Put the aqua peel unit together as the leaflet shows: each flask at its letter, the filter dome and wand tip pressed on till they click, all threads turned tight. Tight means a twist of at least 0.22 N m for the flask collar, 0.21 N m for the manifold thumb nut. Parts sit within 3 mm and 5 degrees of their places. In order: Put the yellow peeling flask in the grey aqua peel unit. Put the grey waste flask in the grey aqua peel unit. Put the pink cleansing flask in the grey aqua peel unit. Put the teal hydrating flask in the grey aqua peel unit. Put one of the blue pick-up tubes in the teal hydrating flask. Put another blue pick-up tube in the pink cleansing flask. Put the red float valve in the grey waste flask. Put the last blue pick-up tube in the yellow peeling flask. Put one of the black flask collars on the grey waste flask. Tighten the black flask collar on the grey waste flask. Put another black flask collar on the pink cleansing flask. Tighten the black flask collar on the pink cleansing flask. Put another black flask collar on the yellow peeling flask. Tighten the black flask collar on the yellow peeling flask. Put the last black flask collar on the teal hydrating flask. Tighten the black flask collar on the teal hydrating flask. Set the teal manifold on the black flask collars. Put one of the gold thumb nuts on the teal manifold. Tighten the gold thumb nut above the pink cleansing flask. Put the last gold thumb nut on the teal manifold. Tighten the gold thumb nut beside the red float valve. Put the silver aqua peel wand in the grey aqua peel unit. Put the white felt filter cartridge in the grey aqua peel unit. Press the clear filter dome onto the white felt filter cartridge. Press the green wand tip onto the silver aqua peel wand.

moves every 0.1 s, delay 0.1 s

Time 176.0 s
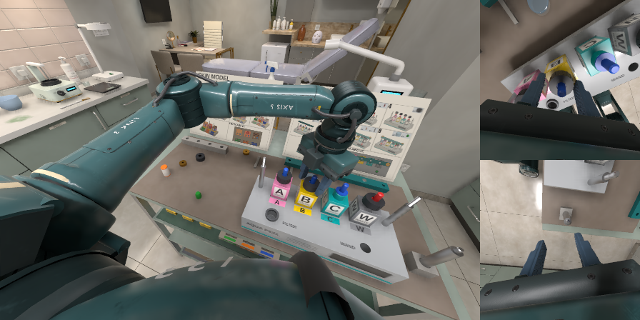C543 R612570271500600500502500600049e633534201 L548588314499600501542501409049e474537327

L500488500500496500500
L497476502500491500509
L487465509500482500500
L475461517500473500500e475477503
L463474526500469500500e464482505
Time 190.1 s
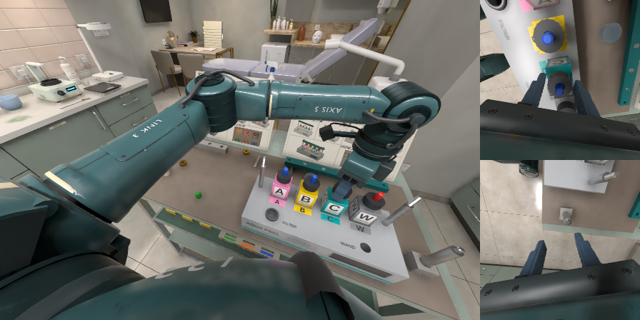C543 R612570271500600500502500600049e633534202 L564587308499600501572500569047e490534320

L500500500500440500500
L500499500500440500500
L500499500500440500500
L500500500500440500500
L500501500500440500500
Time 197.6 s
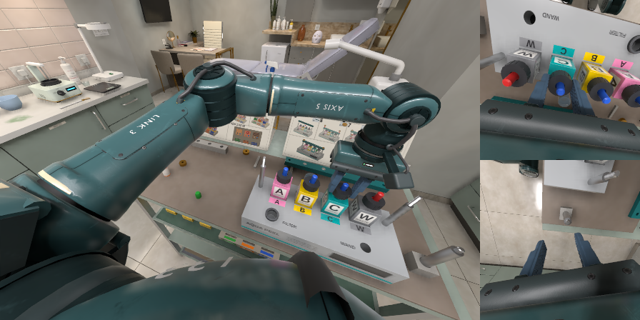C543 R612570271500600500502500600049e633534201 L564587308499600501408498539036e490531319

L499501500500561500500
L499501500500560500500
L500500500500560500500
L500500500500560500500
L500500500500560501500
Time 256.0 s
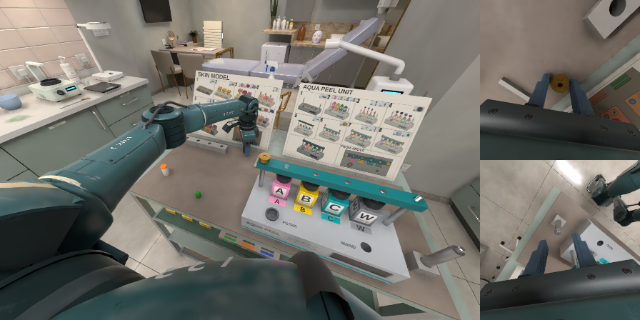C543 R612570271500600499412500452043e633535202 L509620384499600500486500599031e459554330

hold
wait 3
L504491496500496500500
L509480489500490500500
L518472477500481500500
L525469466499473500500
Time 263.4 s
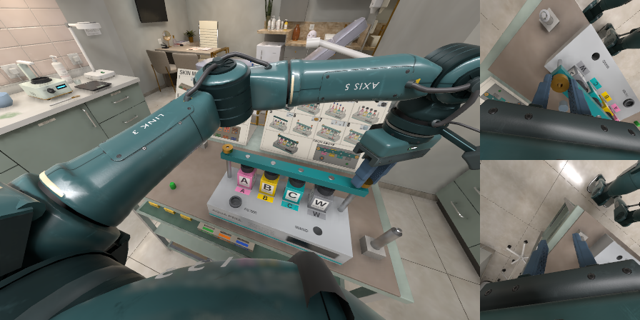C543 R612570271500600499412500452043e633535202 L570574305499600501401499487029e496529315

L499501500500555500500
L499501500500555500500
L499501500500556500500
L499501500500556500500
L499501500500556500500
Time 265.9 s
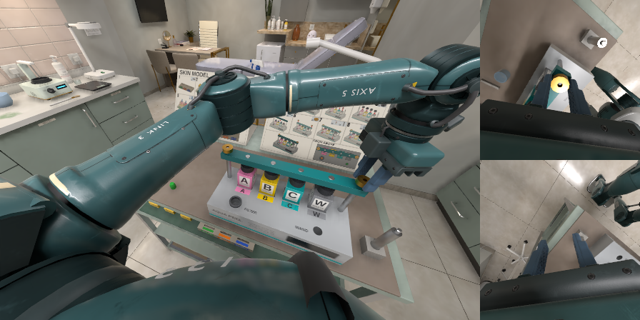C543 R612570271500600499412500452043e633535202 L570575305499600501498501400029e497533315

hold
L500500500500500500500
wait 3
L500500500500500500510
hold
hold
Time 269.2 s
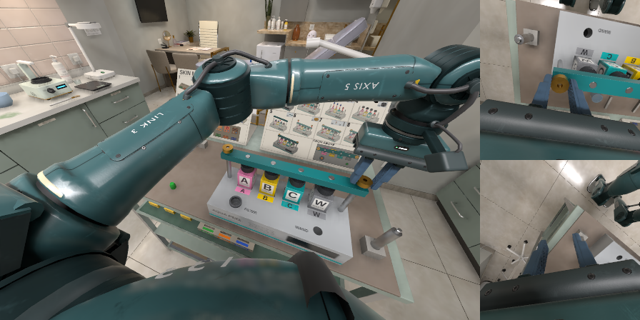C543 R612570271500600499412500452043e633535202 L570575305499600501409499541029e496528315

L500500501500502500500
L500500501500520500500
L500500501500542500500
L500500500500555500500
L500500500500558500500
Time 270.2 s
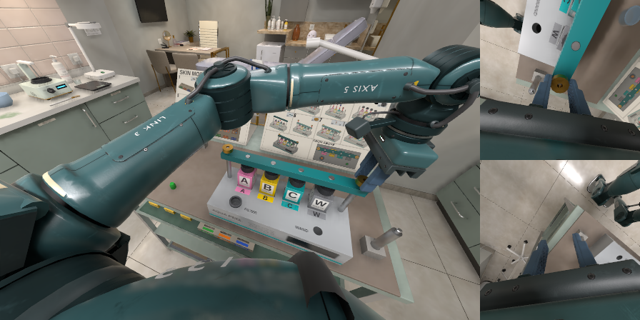C543 R612570271500600499412500452043e633535202 L570575305499600501533500594028e496530315

L500500500500558500500
L500500500500558500500
L500500500500558500500
L500500499500558500500
L500500499500558500500
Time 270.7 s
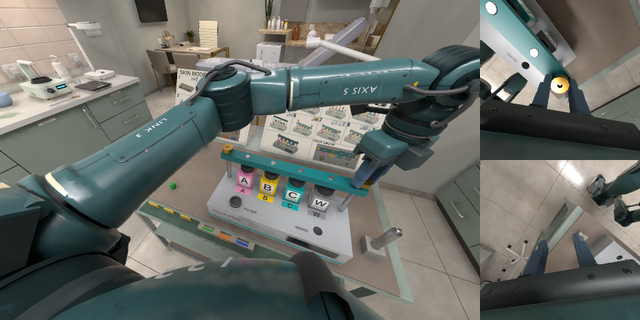C543 R612570271500600499412500452043e633535202 L570575305499600501599501516028e497531315

L499500499500558500500
L499500499500558500500
L499500499500558500500
L499500500500558501500
L499500500500558501500
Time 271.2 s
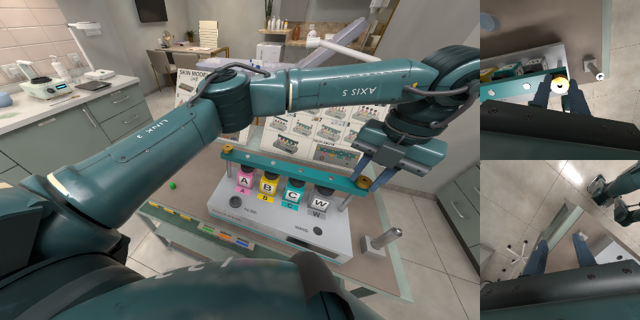C543 R612570271500600499412500452043e633535202 L570575305499600501560501420028e496532315

L499500500500556501500
L499500500500539500500
L499500500500516500500
hold
hold
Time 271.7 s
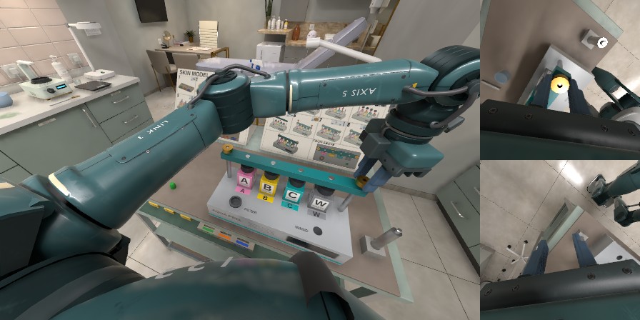C543 R612570271500600499412500452043e633535202 L570575305499600501497501400028e497533315

L499500500500500501511
hold
L499500500500499500500
hold
L500500500500491500500
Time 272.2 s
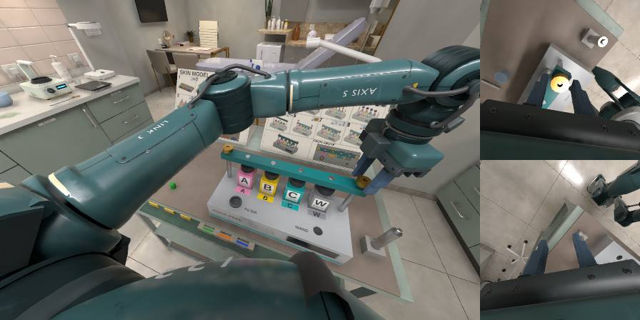C543 R612570271500600499412500452043e634535202 L570575305499600501497501400039e497532315

L500500500500469500500
L500500500500450500500
L500500500500443500500
L500500500500442500500
L500500500500442500500e501502500
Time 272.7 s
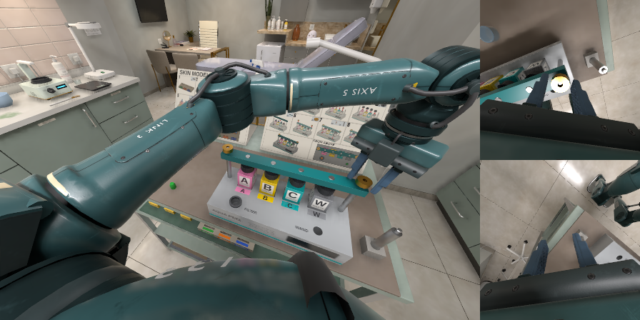C543 R612570271500600499412500452043e633535202 L570575305499600501557502418039e497532315

L500500500500442500500
L500500500500442500500
L500500500500442500500
L500500500500442500500
L500500501500442500500
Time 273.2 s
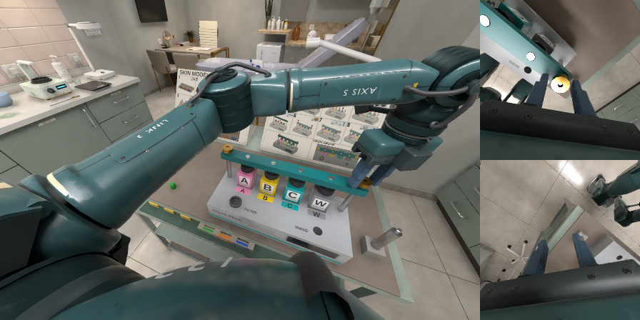C543 R612570271500600499412500452043e634535202 L570575305498600501598501522039e497532315

L500500500500442500500
L500500500500442500500
L500500500500442500500
L500500500501442500500
L500500500501442500500
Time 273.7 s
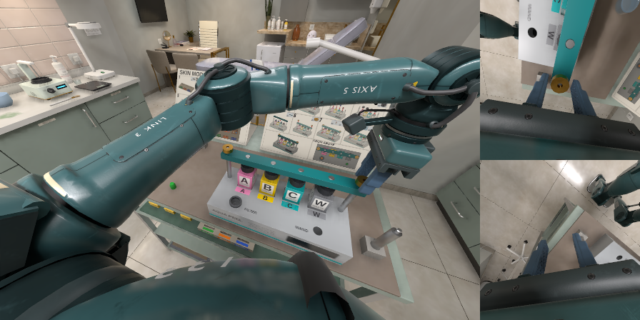C543 R612570271500600499412500452043e633535202 L570575305499600500537500593039e496530315

L501500500500443500500
L500499500500442500500
L500500500500442500500
L500500500500442500500
L500500500500451500481e500501500
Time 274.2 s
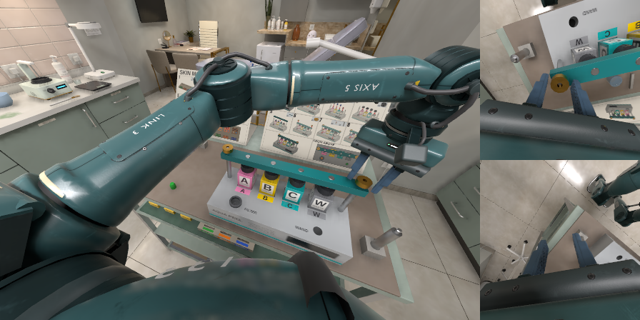C543 R612570271500600499412500452043e633535202 L570575305498600501436498576039e496528314

L500500500500473500500
hold
hold
hold
hold
L500500500500509500500
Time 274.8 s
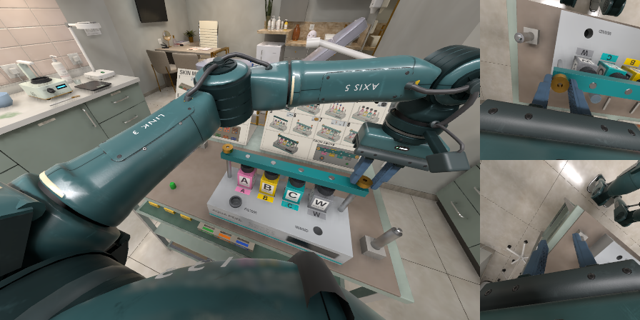C543 R612569271500600499412500452043e633535202 L570575305499600501408498540029e496528314

L500500500500531500500
L500500500500550500500
L500500500500557500500
L500500500500558500500
L500500500500558500500
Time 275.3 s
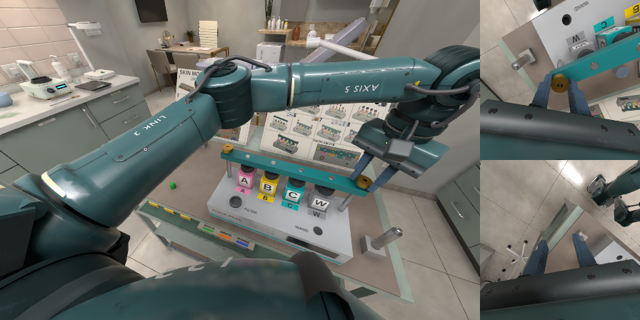C543 R612569271500600499412500452043e633535202 L570575305499600501459499591029e496529315

L500500500500558500500
L500500500500558500500
L500500500500558500500
L500500500500558500500
L500500500500558500500
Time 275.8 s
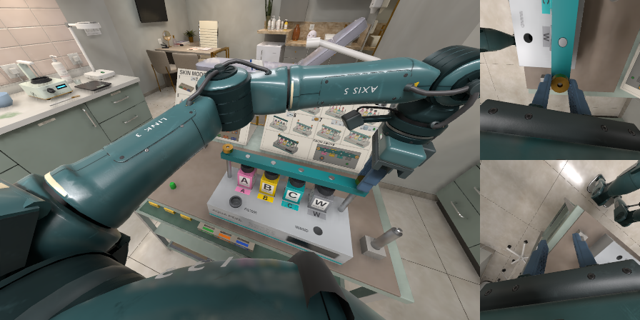C543 R612569271500600499412500452043e633535202 L570575305499600501552500585029e497531315

L500500500500558500500
L500500500500558500500
L500500500500558500500
L500500500500558500500
L500500500500558500500
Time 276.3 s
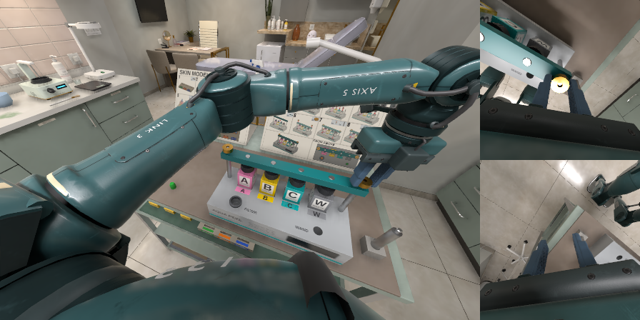C543 R612569271500600499412500452043e633535202 L570575305499600501599501483029e497532315

L500500500500558500500
L500500500500558500500
L500500500500558500500
L500500500500558500500
L500500500500549500500
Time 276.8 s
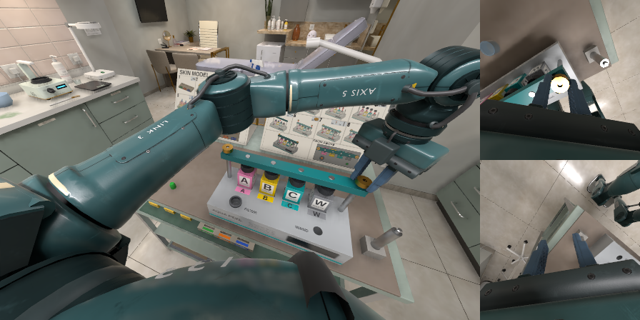C543 R612569271500600499412500452043e633535202 L570575305499600501532501405029e497533315

L500500500500527500500
hold
L500500500500501500500
hold
L500500500500500500510
hold
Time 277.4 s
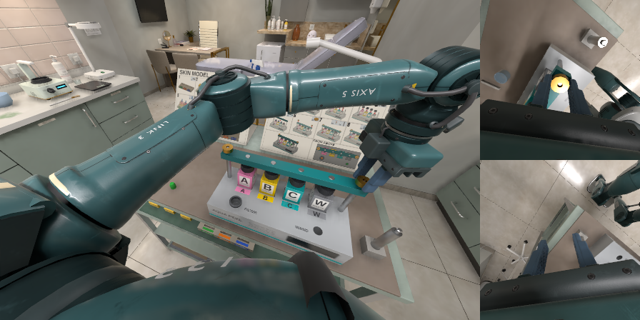C543 R612569271500600499412500452043e633535202 L570575305499600501497501400029e497533315

hold
hold
L500500500500491500500
L500500500500469500500
L500500500500451500500
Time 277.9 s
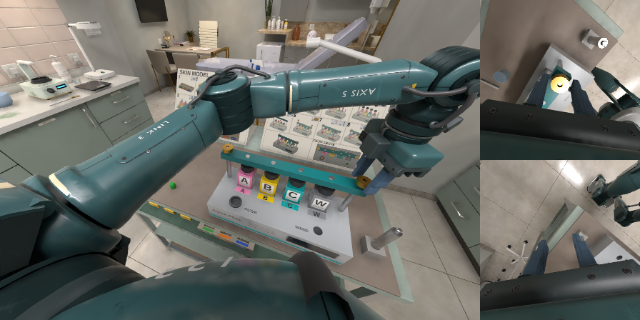C543 R612569271500600499412500452043e633535202 L570575305499600501502501400039e497533315

L500500500500443500500
L499500500500442500500
L499500500500442500500
L500500500500442500500
L500500500500442500500e501502500
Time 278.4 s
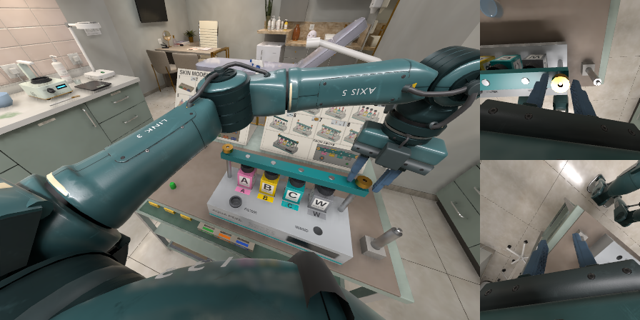C543 R612569271500600499412500452043e633535202 L570575305499600501580501439039e496532315

L500500500500442500500
L500500500500442500500
L500500500500442500500
L500500500500442500500
L500500500500443500500
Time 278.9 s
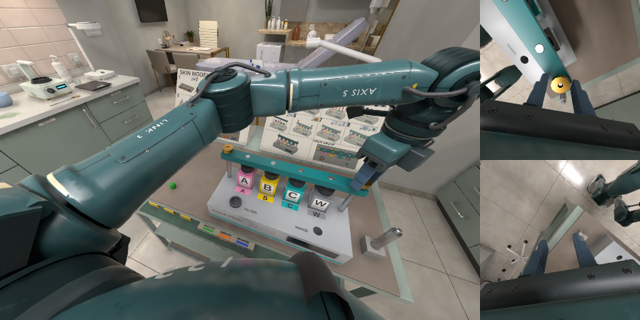C543 R612570271500600499412500452043e633535202 L570575305499600501586501552039e497532315

L500500500500443500500
L500500500500442500500
L500500500500442500500
L500500500500442500500
L500500500500442500500
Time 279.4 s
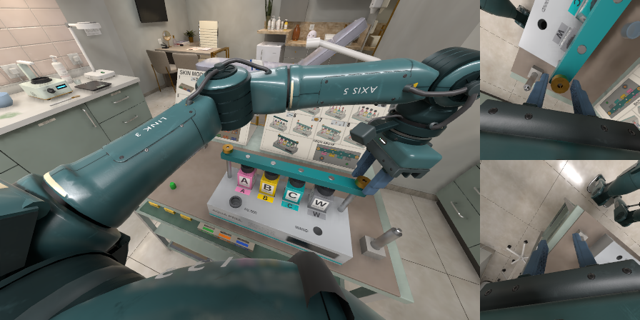C543 R612570271500600499412500452043e633535202 L570575305498600501495499600039e496530315

L500500500500442500500
L500499500501442500500
L500499500501451500481
L501500500500473500500
hold
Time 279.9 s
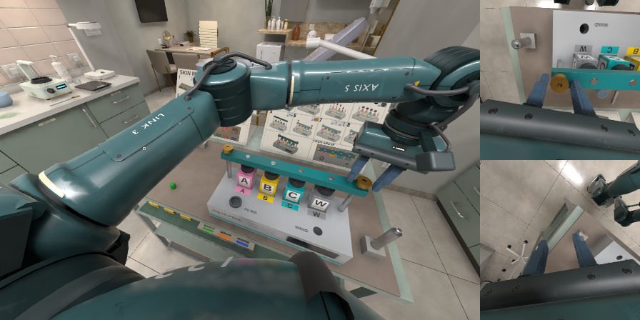C543 R612570271500600499412500452043e633535202 L570575305499600501415498553039e496528314

hold
L500500500500509500500
L500501500500531500500
L500501500500550500500
L500501500500557500500
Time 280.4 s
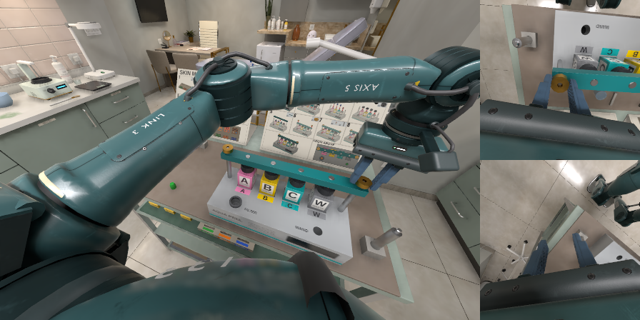C543 R612570271500600499412500452043e634535202 L570575305499600501419498558028e496528314

L500501500500558500500
L500501500500558500500
L500501500500558500500
L500501500500558500500
L500501500500558500500
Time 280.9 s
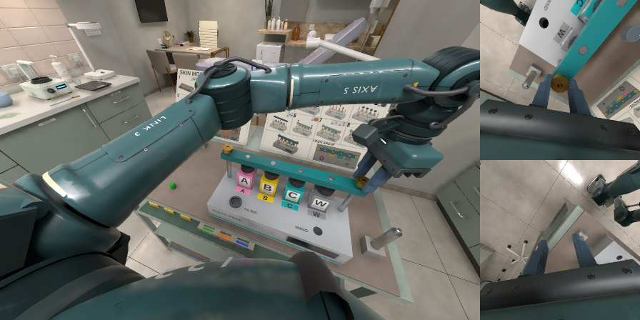C543 R612570271500600499412500452043e634535202 L570575305499600501512499599028e496530315

L500501500500558500500
L500501500500558500500
L500501500500558500500
L500501500500558500500
L500501500500558500500
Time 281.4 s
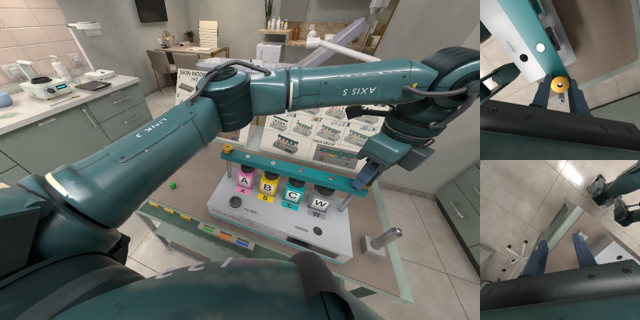C543 R612570271500600499412500452043e633535202 L570575305499600501593501536028e497531315

L500501500500558500500
L500501500500558500500
L500501500500558500500
L499501500500558500500
L499501500500558500500
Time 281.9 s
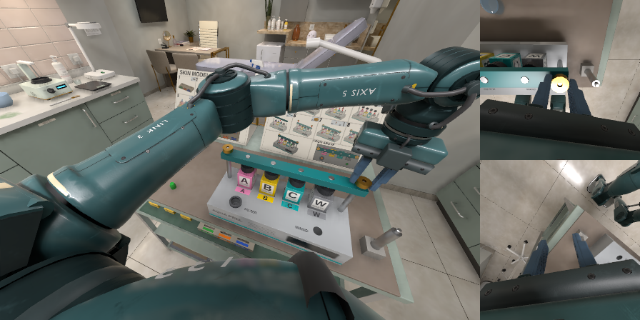C543 R612570271500600499412500452043e633535202 L570575305499600501582501443028e497532315

L499501500500558500500
L499501500500549501500
L499501500500527501500
L499501500500509500500
hold
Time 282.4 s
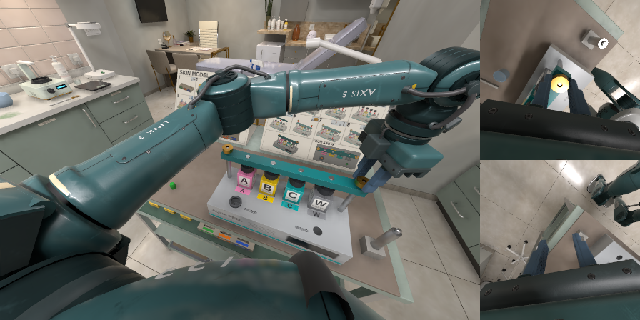C543 R612570271500600499412500452043e633535202 L570575305499600501498501400028e497533315

hold
L500500500
hold
hold
hold
L500500500500500500511
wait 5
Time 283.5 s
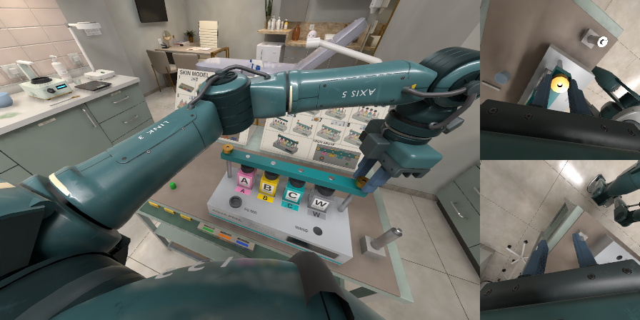C543 R612570271500600499412500452043e634535202 L570575305499600501496501400028e497533315

hold
hold
L500500500500494500500
L500500500500473500500
L500500500500453500500
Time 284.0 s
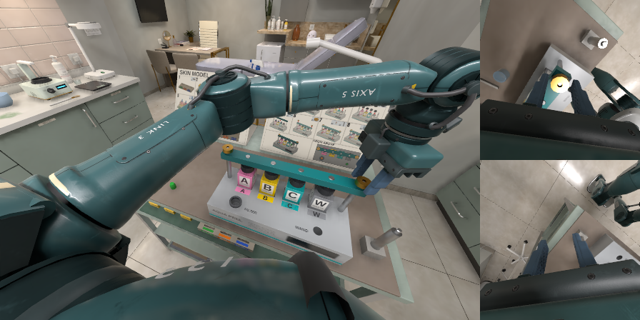C543 R612570271500600499412500452043e633535202 L570575305499600501505501400039e497533315

L500501500500444500500
L499501500500442500500
L499500500500442500500
L500499500500442500500
L501499500500442500500
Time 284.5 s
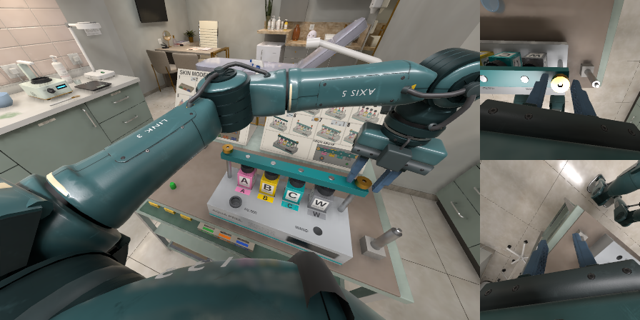C543 R612570271500600499412500452043e634535202 L570576305499600501589501454039e496532315

L500500500500442500500
L500500500500442500500
L500500500500442500500
L500500500500442500500
L500500500500443500500
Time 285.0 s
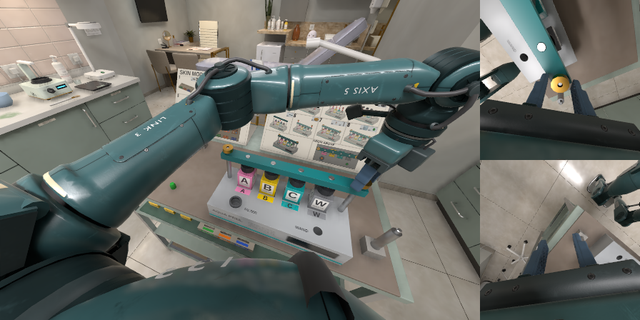C543 R612570271500600499412500452043e634535202 L570575305498600501582501557039e497530315

L500500500500443500500
L500500500500442500500
L500500500500442500500
L500500500500442499500e500500501
L500500500500442500500
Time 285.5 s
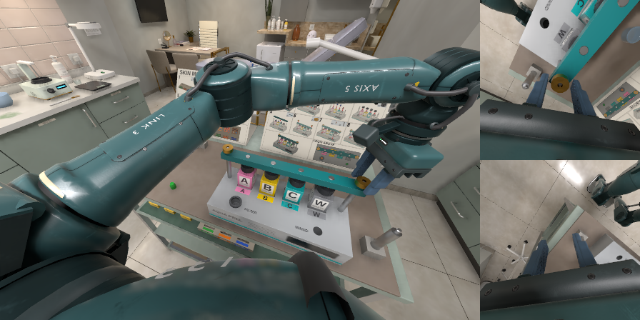C543 R612570271500600499412500452043e633535202 L570575305498600501489499599039e496528314

L500500500500442500500
L500500500500442500500
L500500500500448500481
L500500500500469500500
L500500500500489500500
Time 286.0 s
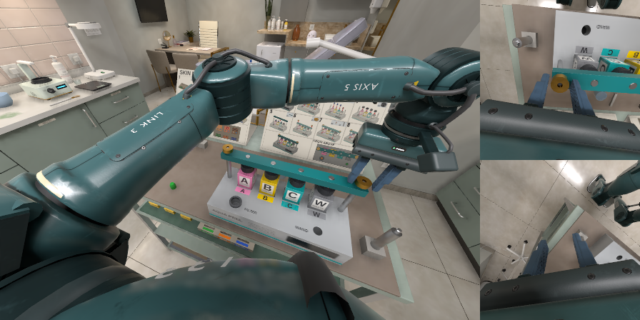C543 R612570271500600499412500452043e634535202 L570576305499600501411499545032e496527314

hold
L500500500500506500500
L500500500500527500500
L500500500500547500500
L500500500500556500500
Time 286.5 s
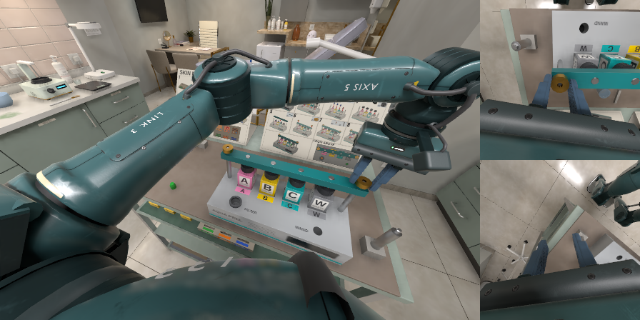C543 R612570271500600499412500452043e633535202 L570576305499600501423499564029e496527314

L500500500500557500500
L500500500500557500500
L500500500500558500500
L500500500500558500500
L500500500500558500500
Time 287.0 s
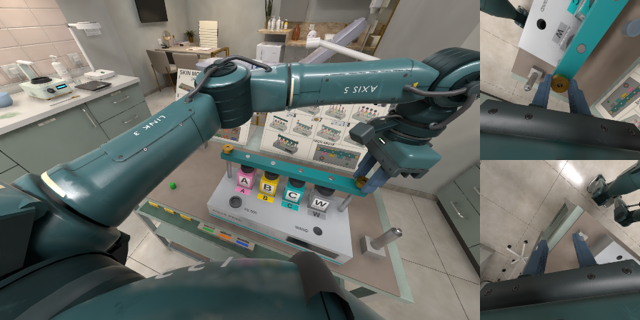C543 R612570271500600499412500452043e633535202 L570576305499600501519500598029e496529315

L500500500500558500500
L500500500500558500500
L500500500500558500500
L500500500500558500500
L500500500500558500500
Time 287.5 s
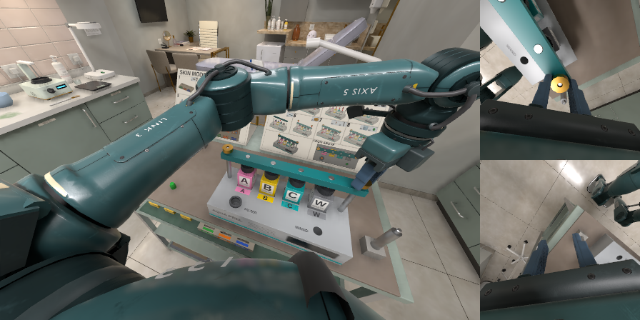C543 R612570271500600499412500452043e633535202 L570576305499600501595501530029e497531315

L500500500500558500500
L500500500500558500500
L500500500500557500500
L500500500500557500500
L500500500500558500500
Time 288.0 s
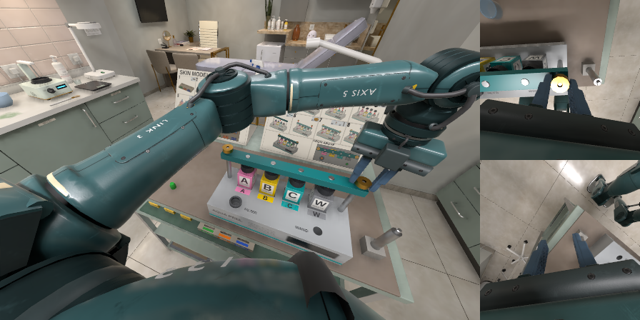C543 R612570271500600499412500452043e633535202 L570576305499600501572502430029e497532315

L500500500500558500500
L500500500500552500500
L500500500500532500500
hold
hold
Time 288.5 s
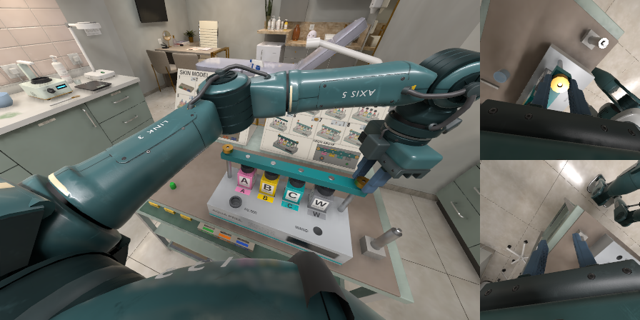C543 R612570271500600499412500452043e633535202 L570576305499600501498501400029e497533315

L500500500500500500510
hold
hold
hold
hold
L500500500500485500500
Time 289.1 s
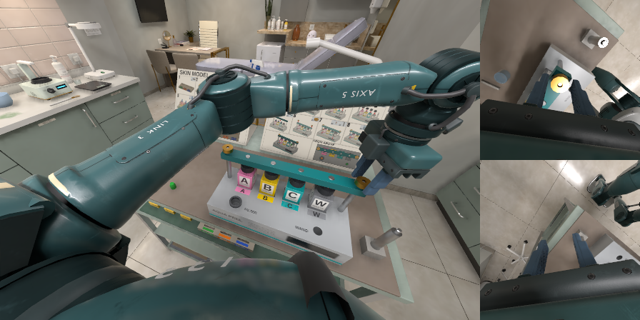C543 R612570271500600499412500452043e633535202 L570576305499600501498501400039e497533315

L500500500500461500500
L500500500500446500500
L500500500500441500500
L500500500500441500500
L500500500500441500500
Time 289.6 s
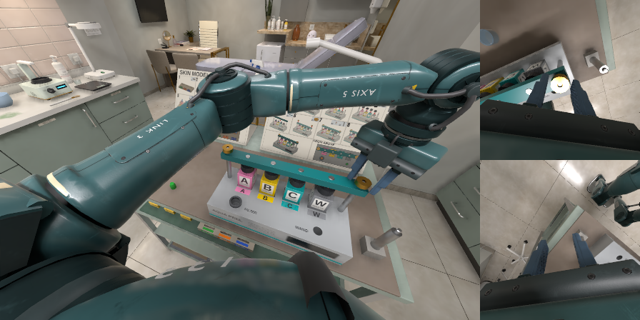C543 R612570271500600499412500452043e633535202 L570576305499600501563502422039e497532315

L500500500500441500500
L500500500500441500500
L500500500500440500500e500500500
L500500500500440499500
L500500500500441499500
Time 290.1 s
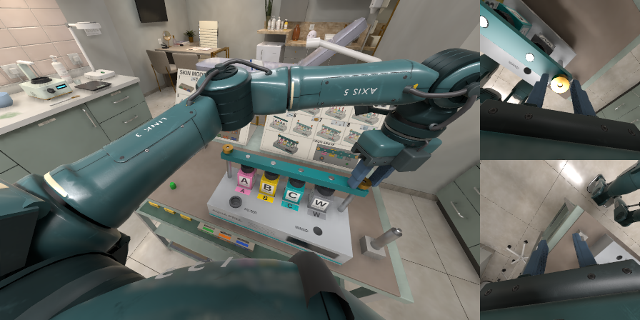C543 R612570271500600499412500452043e633535202 L570576305498600501599502510039e497531315

L500500500500441500500
L500500500500441500500
L500500500500441500500
L500500500500441500500
L500500500500441500481
